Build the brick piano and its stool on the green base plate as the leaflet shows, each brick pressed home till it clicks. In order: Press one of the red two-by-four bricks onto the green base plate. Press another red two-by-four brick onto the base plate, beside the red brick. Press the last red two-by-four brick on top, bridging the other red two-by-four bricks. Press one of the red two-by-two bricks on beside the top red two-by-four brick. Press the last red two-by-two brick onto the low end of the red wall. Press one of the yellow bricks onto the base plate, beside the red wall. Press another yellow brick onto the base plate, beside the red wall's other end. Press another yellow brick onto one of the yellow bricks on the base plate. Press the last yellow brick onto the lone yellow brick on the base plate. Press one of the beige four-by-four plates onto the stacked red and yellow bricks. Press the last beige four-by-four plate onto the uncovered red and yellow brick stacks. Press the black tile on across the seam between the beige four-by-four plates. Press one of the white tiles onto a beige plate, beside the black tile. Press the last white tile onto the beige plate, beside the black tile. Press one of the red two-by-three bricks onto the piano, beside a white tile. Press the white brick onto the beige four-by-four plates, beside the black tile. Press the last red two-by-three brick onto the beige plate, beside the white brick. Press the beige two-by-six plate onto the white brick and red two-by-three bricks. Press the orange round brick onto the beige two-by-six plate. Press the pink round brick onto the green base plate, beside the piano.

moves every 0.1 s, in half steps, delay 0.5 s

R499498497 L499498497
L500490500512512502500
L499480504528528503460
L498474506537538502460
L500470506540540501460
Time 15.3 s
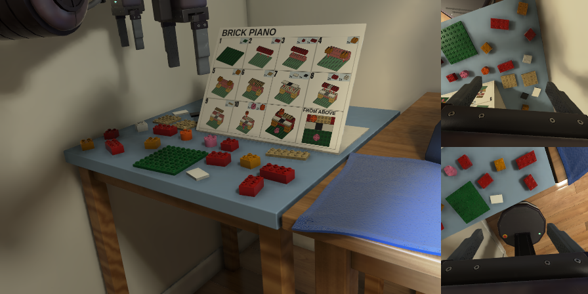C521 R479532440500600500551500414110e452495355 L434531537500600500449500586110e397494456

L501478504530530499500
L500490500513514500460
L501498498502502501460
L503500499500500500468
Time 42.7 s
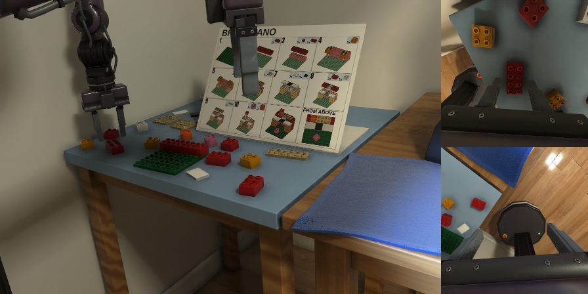C521 R503532400500600500507500400110e441495336 L417583509500600500589500545047e424438513

L499504497500500500460
hold
L499498497
L498498499501500498464
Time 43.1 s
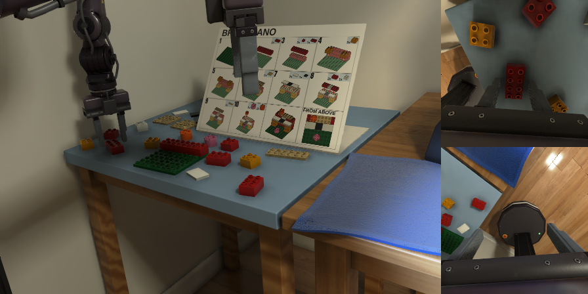C521 R503532400500600500507500400110e441495336 L417588509500600500587500550047e426443512

hold
hold
L501494498
L506480496500498500500
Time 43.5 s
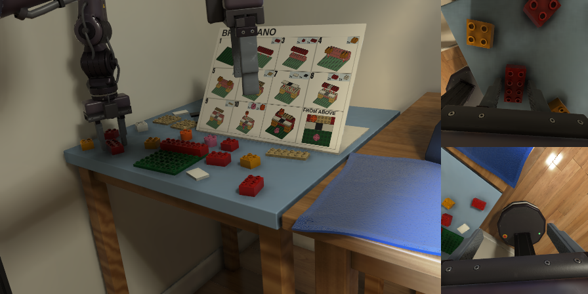C521 R503532400500600500507500400110e441495336 L418590509500600500586500550036e426445511

L518464491500494500500
L549460480500488500500
L582464470500480500500
L601472462499470502500
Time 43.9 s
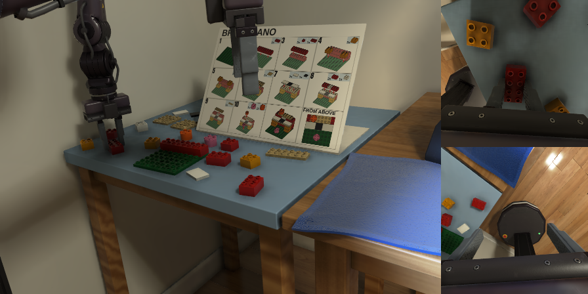C521 R503532400500600500507500400110e441495336 L418589509500600500586500550030e426445511

L608478460500464500500
L608482460500464500500
L604486461500468500500
L592490465500476500500
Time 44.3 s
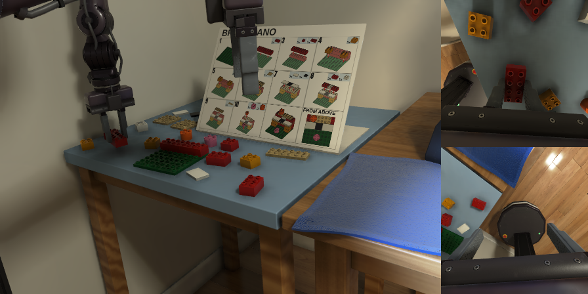C521 R503532400500600500507500400110e441495336 L423583507501600500584500554030e425438513

L575494472500482500500
L549504480500490500500
L529510489502494501500
L513508494e519510494
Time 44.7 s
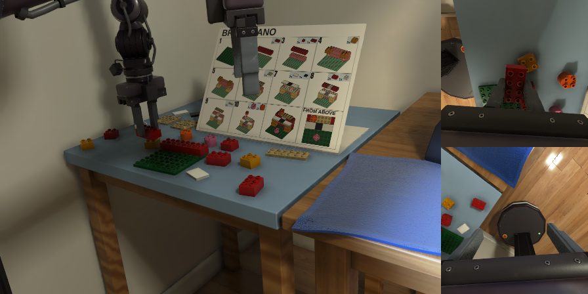C521 R503532400500600500507500400110e441495336 L446578499500600500568500574030e428436513

hold
hold
hold
L497498497
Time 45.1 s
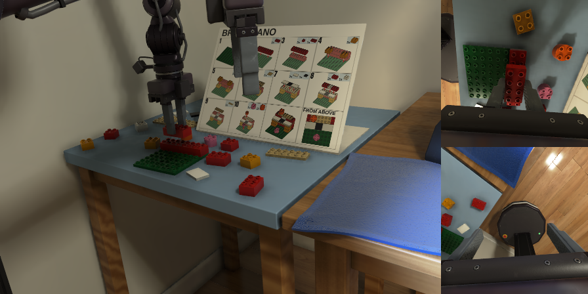C521 R503532400500600500507500400110e441495336 L463578493500600500557500582030e433441512

hold
L497498497
hold
hold
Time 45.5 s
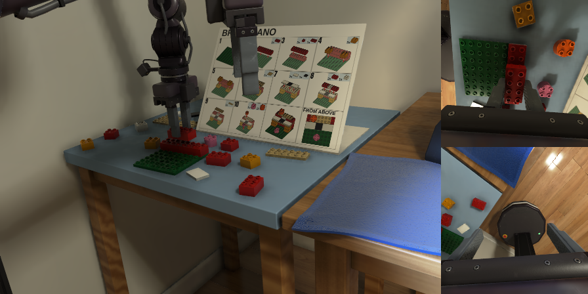C521 R503532400500600500507500400110e441494336 L465579493500600500556500583030e436442511

hold
L498504499
L500508500
L501510498
L501510498
L498508499
L498508499
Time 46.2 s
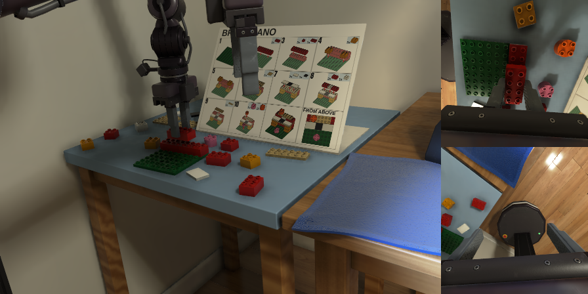C521 R503532400500600500507500400110e441494336 L465579493500600500556500583030e436442511

L498514499
L499522497
L499530497
L499530497
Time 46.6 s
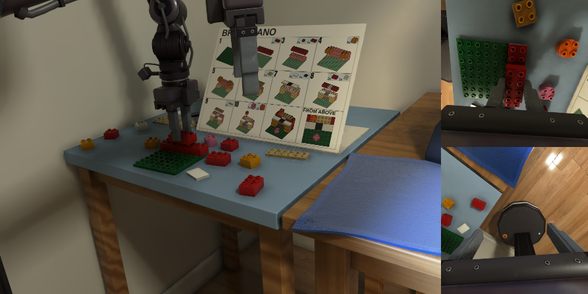C521 R503532400500600500507500400110e441494336 L465582493499600500556500583030e437444510

L499532497
L499528497
L497516497
L497504497
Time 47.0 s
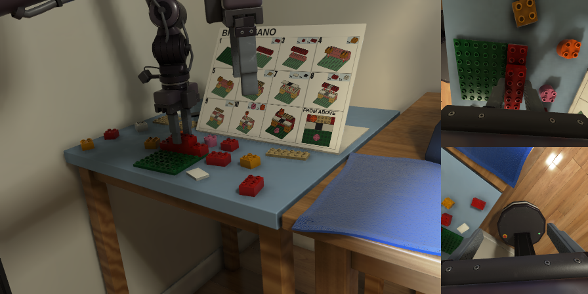C521 R502532400500600500507500400110e441494336 L465583493500600501556499583030e438445510

L497502497
L497502497500502500500
hold
hold
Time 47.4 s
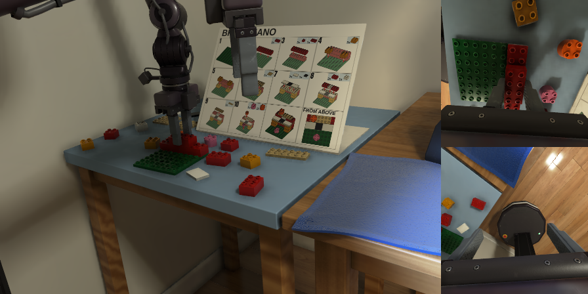C521 R502532400500600500507500400110e441494337 L465584493500600501555500583030e438446509

L499500497
L499498497500500500513
hold
hold
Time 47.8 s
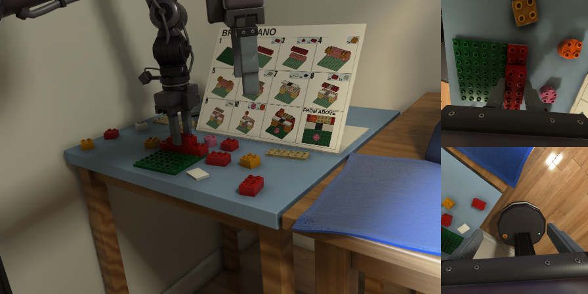C521 R503532400500600500507500400110e441495336 L465584493500600501556500583030e438446509

hold
hold
L498498499
L498498499500500500504
